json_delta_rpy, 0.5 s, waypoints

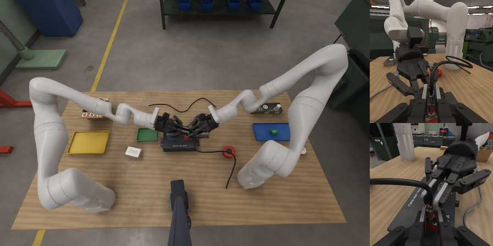R 302 -100 890, -16 87 -47, 98 18 0, 17. L 305 -65 921, -35 -93 -14, -93 36 0, 11. Camera -92 -10 1632, 52 -7 -85, -14 -99 0

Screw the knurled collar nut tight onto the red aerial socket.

{"right": {"position": {"x": 0.2, "y": -0.1, "z": 0.1}, "rotation": {"roll": -0.1, "pitch": 0.1, "yaw": -0.2}, "grip": 0.35}, "left": {"position": {"x": 0.1, "y": -0.3, "z": -1.0}, "rotation": {"roll": 0.3, "pitch": -0.3, "yaw": 0.0}, "grip": 0.47}}
